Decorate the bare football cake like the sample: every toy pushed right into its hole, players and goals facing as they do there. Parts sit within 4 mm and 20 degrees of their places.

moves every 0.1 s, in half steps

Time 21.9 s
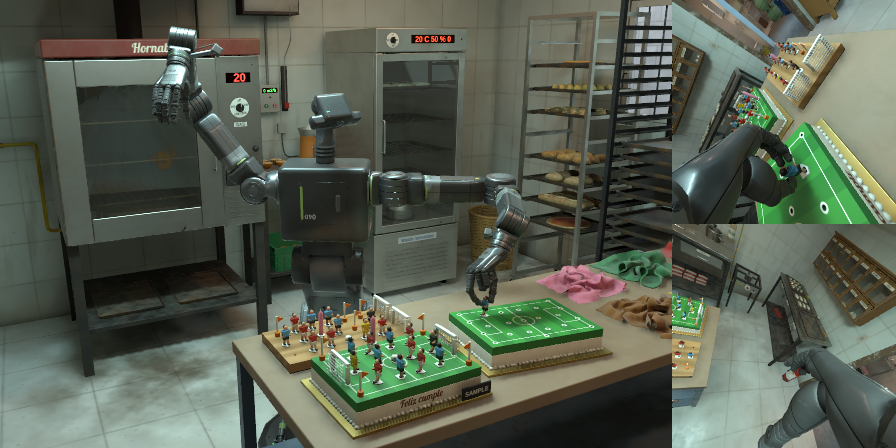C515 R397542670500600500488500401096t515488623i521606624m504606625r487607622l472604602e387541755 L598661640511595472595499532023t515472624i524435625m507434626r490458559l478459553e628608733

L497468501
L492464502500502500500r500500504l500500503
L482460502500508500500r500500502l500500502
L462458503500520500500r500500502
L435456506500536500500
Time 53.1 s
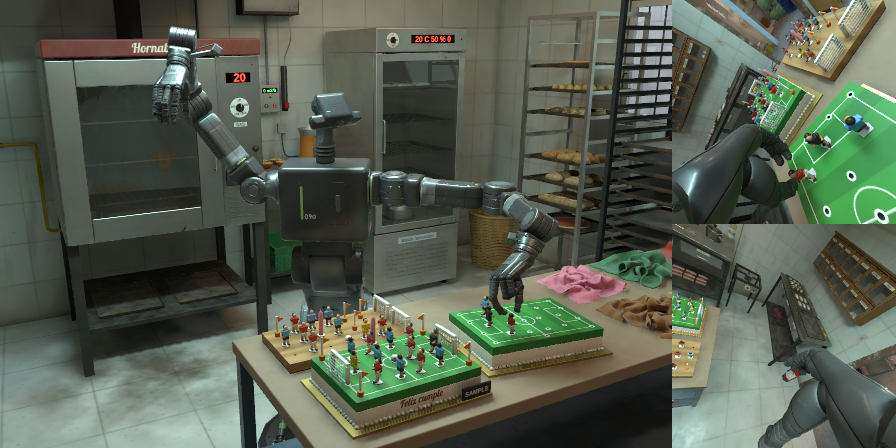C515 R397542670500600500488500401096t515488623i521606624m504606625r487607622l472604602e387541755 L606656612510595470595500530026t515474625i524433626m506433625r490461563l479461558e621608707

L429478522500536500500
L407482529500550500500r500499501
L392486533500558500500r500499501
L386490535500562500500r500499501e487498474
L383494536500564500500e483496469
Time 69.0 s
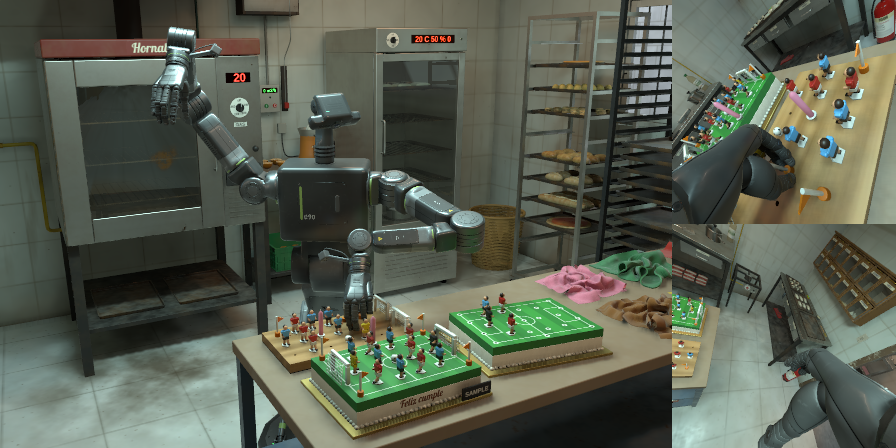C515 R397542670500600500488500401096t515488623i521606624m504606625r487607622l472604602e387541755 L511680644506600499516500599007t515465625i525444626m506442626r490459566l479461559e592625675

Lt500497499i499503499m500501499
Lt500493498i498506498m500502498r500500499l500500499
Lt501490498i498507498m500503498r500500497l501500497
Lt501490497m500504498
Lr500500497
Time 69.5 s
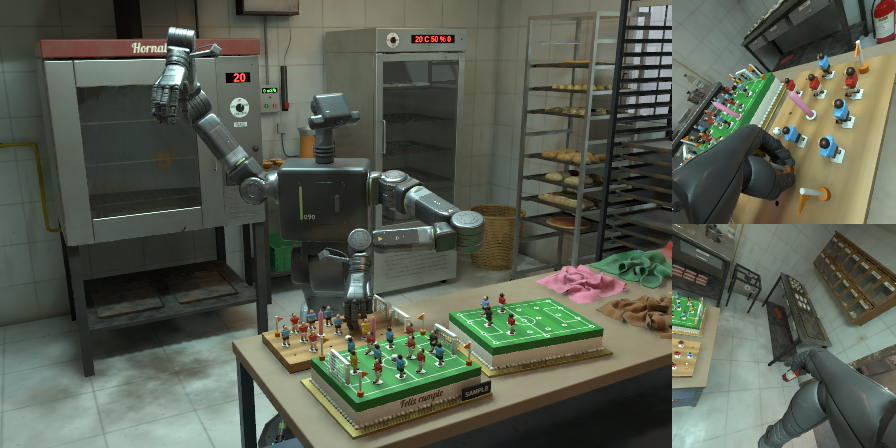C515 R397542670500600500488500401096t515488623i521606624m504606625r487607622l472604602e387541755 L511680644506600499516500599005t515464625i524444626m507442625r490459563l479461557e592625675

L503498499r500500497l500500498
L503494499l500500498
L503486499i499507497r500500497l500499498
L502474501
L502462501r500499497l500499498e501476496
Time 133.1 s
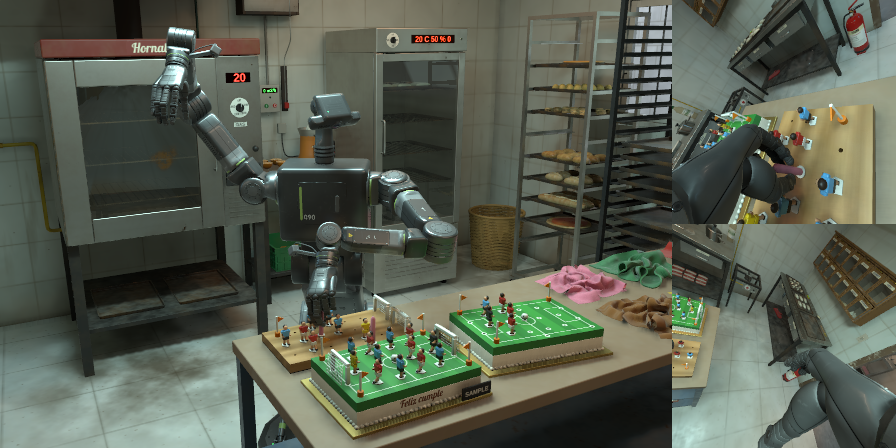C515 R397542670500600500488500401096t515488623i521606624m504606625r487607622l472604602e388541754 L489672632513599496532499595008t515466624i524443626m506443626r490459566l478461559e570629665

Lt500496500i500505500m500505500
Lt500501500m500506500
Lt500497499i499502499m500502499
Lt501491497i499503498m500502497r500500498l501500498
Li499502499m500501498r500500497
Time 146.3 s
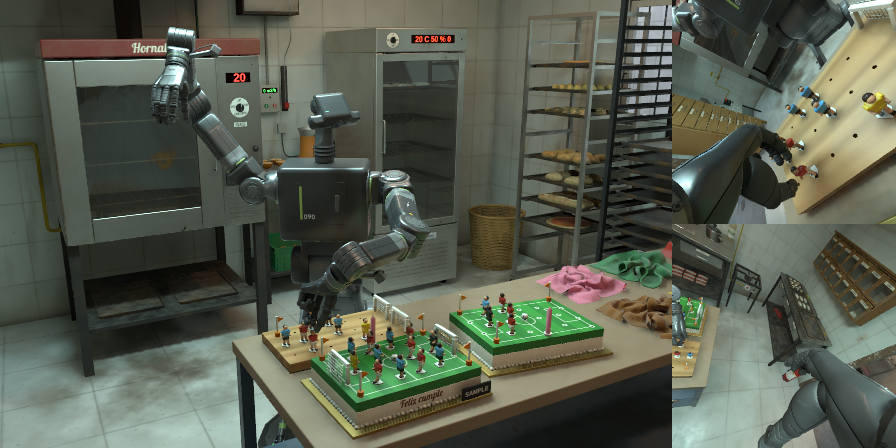C515 R397543670500600500488500401096t515488623i521606624m504606625r487607622l472604602e387541755 L485665613469594485545500410026t514474624i524433625m506433625r490460566l479461560e549623660

L502512501t501495500i500504500m500504500
L501528503e500508500
L501534503t500495500i500504500m500504500
L502528501t500496500i500505500m500504500
L502518501t500496500m500504500
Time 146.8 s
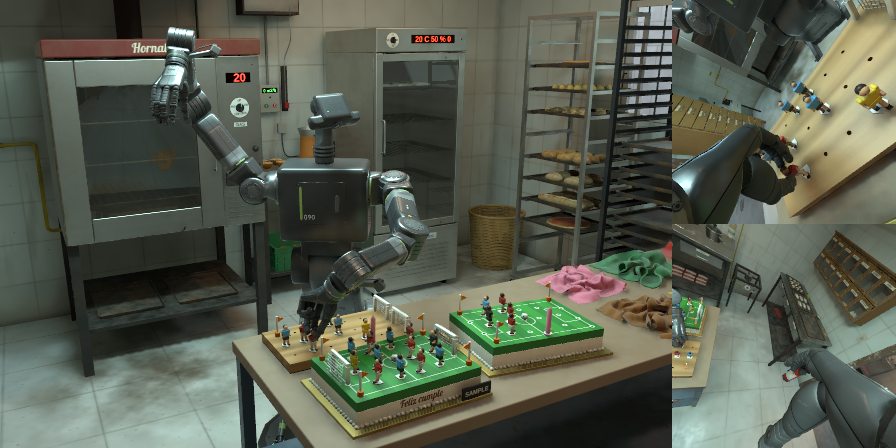C515 R397543670500600500488500401096t515488623i521606624m504606625r487607622l472604602e388541754 L485672613469594485545500410014t515468624i524439625m506438625r490460566l479461560e549625661

Lt500496500i500505500m500504500
Lt500496500i500505500m500505500
L502498501t499500500i500505500
Lt500497499i499501499m500501499
Lt501489496i498503498m500502498r500500498l500499498
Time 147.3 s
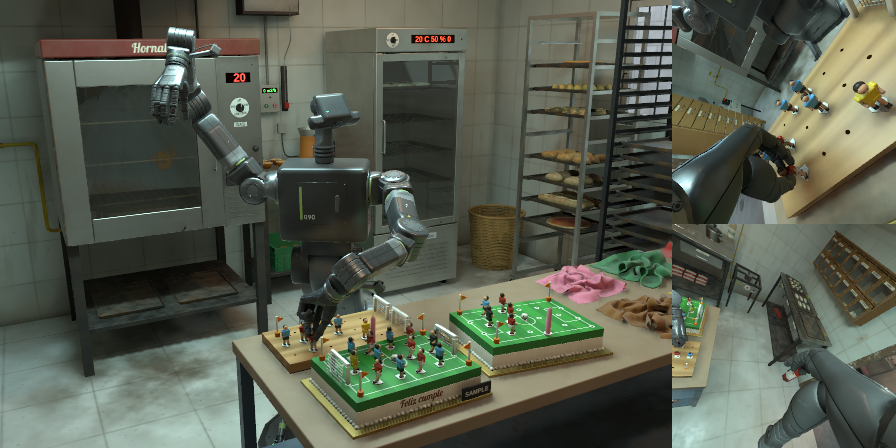C515 R397543670500600500488500401096t515488623i521606624m504606625r487607622l472604602e388541754 L485672613469594485545500410009t515467625i524443625m506442625r490460566l479461560e548625661

L502498501t502482494i498505497m500505497r500500497l501500497
L502492501t502482494i499508497m500507497l501499497
L503482502t502484495i499509497r500500497l501499497
L503472502t502485495r500500497
L503464502l500500498
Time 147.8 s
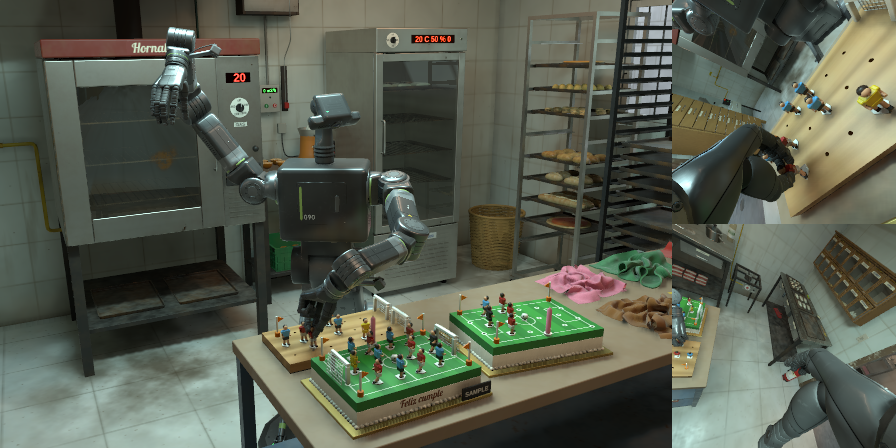C515 R397543670500600500488500401096t515488623i521606624m504606625r487607622l472604602e388541754 L485669613469594485545500410007t515464624i524442625m506441625r490460561l479460555e549625660

L506458502r500500497l500500498
L520452502500494500500
L543450505500488500500r500499497l500499498
L580448507500478500500
L612448507500470500500e624494525
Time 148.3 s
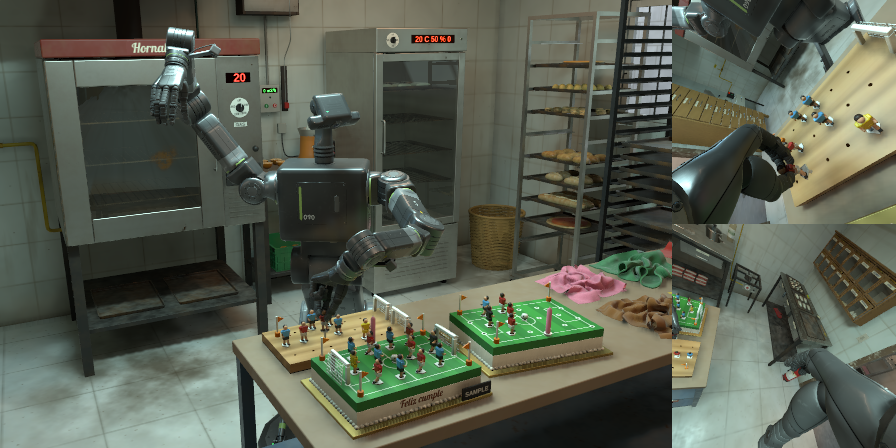C515 R396543670500600500488500401096t515488623i521606624m504606625r487607622l472604602e388541755 L495658614472594482553500415007t515464624i524442625m506441625r490459558l478459552e559622661

L631448508500464500500r500499498l500499498e634488534
L632448509500464500500e626486543
L630452509502466501500e611486547
L630452509502464501500r499499499
L628456508500464500500
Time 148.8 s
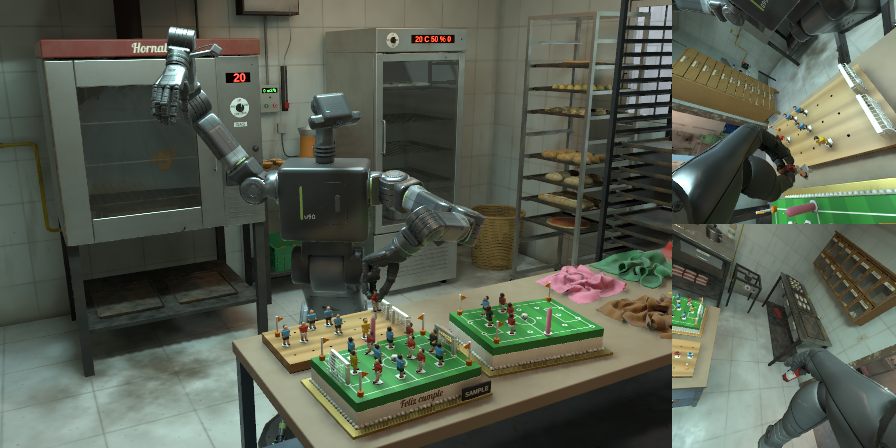C515 R397542670500600500488500401096t515488623i521606624m504606625r487607622l472604602e387541755 L527646615478594474576500435007t515464624i524442625m506441625r490458556l478458551e588619671

L628462508500464500500
L631468508500464500500
L631474508500464500500e572482562
L629480506501466498500e563482563
L629488506501464498500e558482564
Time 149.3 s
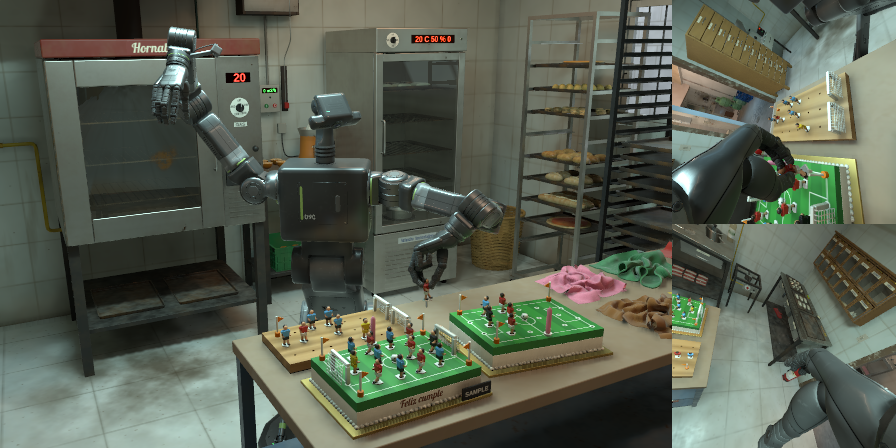C515 R397542670500600500488500401096t515488623i521606624m504606625r487607622l472604602e387541755 L559640617487594469592500460007t515464624i524442625m506441625r490458556l478458551e607616686

L629496506500464500500
L628502505500464500500
L629508506501464498500
L629514506501464498500
L628518505501464498500
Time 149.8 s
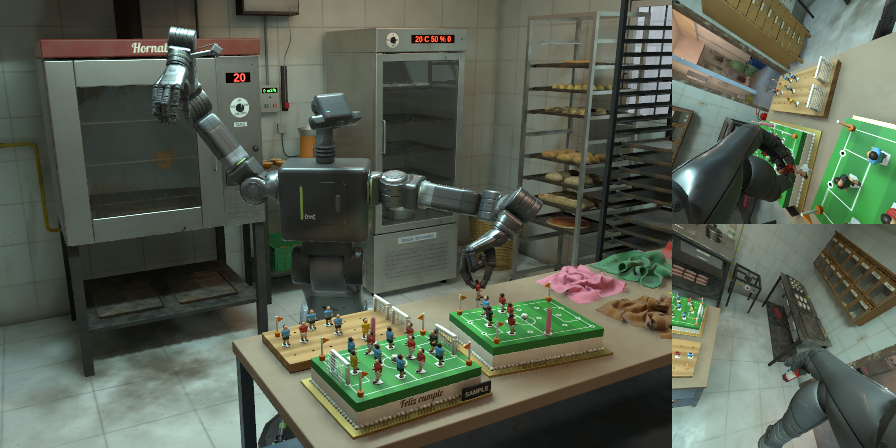C515 R397542670500600500488500401096t515488623i521606624m504606625r487607622l472604602e387541755 L591642618497594466599500490007t515464624i524442625m506441625r490458556l478458551e617614700

L625520506500464500500
L626520504500464500500
L628522505498464499500
L626522504499464497500
L622524506501466498500e503494507
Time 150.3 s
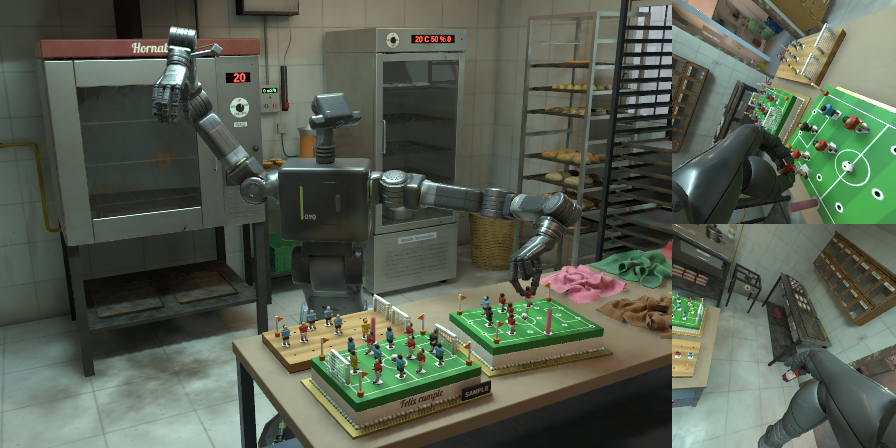C515 R398542670500600500488500401096t515488623i521606624m504606625r487607622l472604602e387541755 L622648619507594467598500520007t515464624i524442625m506441625r490458556l478458551e621613707

L597522504501472498500e499494497
L565520501499482497500
L530518499499490497500
L510514500
L500510500
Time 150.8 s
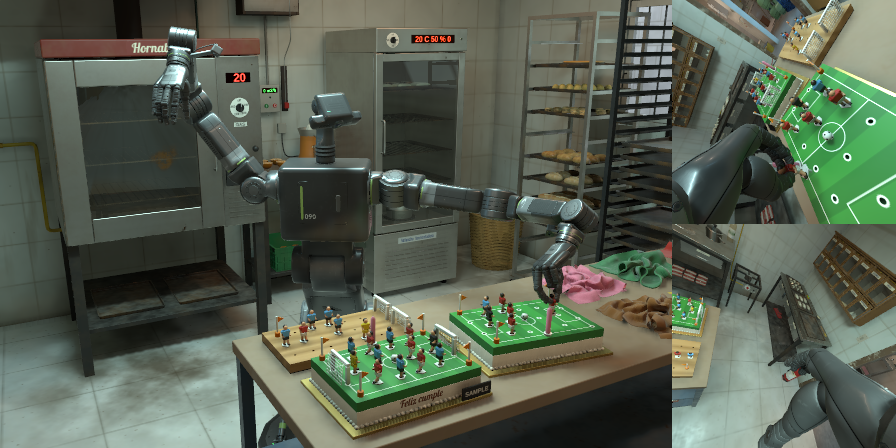C515 R397542670500600500488500401096t515488623i521606624m504606625r487607622l472604602e387541755 L635653619511594468595499531007t515464624i524442625m506441625r490458556l478458551e621613707

L497506501
hold
L496500499
hold
hold
hold
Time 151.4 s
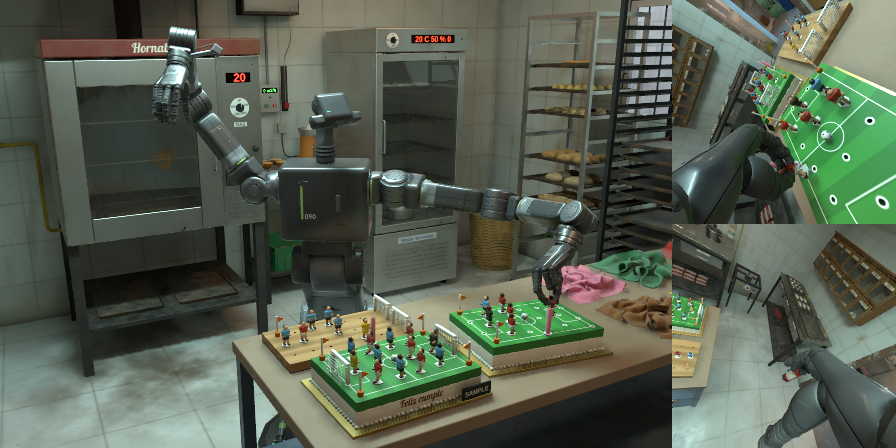C515 R397542670500600500488500401096t515488623i521606624m504606625r487607622l472604602e387541755 L634654619511594468595499531007t515464624i524442625m506441625r490458556l478458551e621614707

hold
hold
hold
L494498498
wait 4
Lm499508496r500499500
hold
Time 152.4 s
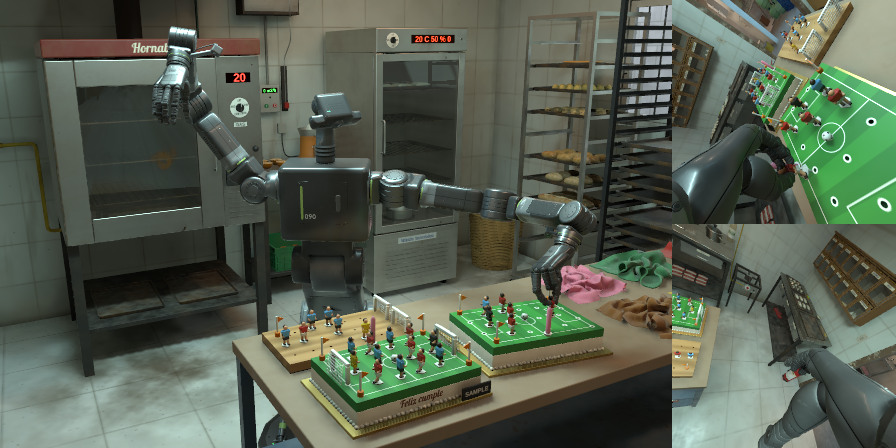C515 R397542670500600500488500401096t515488623i521606624m504606625r487607622l472604602e387541755 L634654619511594468595499531007t515464624i524442625m506441625r490457556l478458551e621614707

hold
L498502503501496503500
L498508506499492504500
L498512503
L497512498
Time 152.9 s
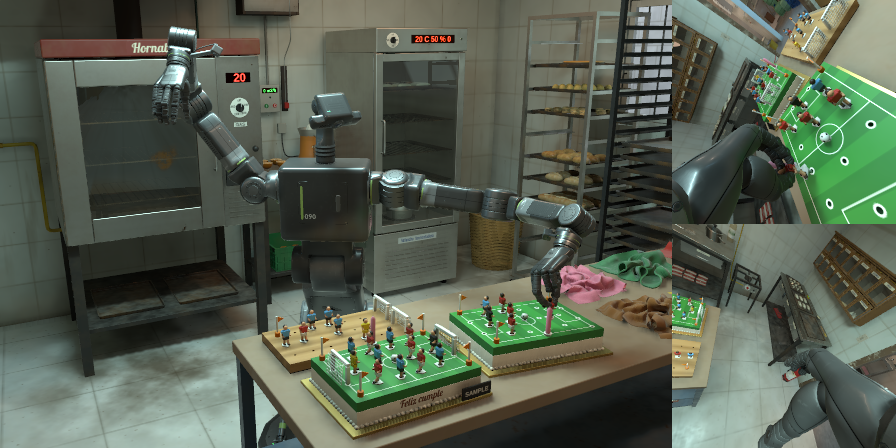C515 R398542670500600500488500401096t515488623i521606624m504606625r487607622l472604602e387541755 L634656620510594468594501535007t515464624i524442625m506442625r490457556l478458551e622614709

L496508492
L497510491
L497512493
L497514498
L499516502
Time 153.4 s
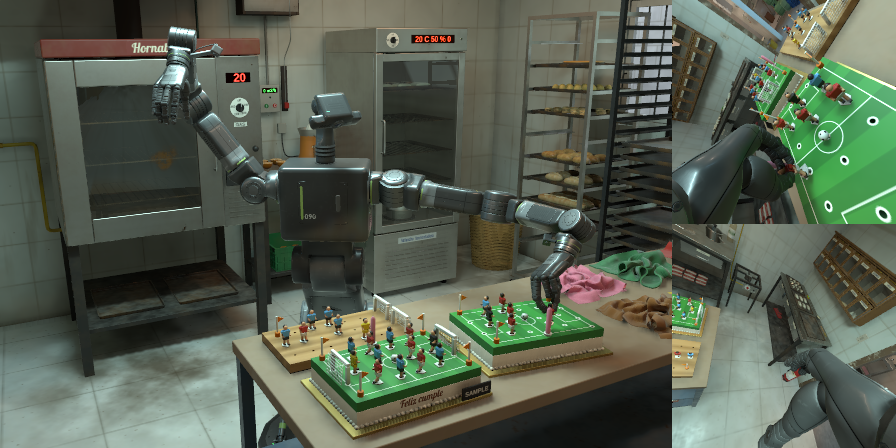C515 R397542670500600500488500401096t515488623i521606624m504606625r487607622l472604602e387541755 L633659618510594468594501535007t515464624i524442625m506442625r490457556l478458551e621615708

L498516503
L499514502
L499510502
L498506499
hold
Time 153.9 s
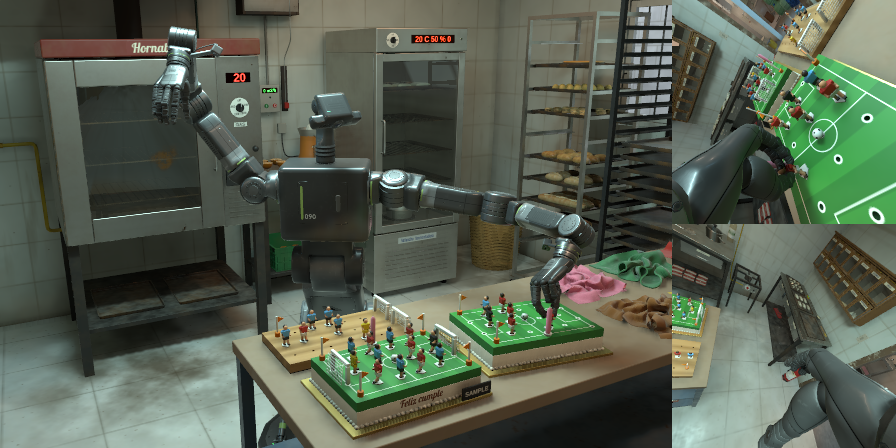C515 R397542670500600500488500401096t515488623i521606624m504606625r487607622l472604602e387541755 L634662619510594468594501535007t515464624i524442625m506442625r490457556l478458551e621616708

hold
hold
L497496501t501493498i499504499m500504499
L497494501t500501500i500501500m500501500
Li500499500m500499500
Lt500501500i500498500m500498500
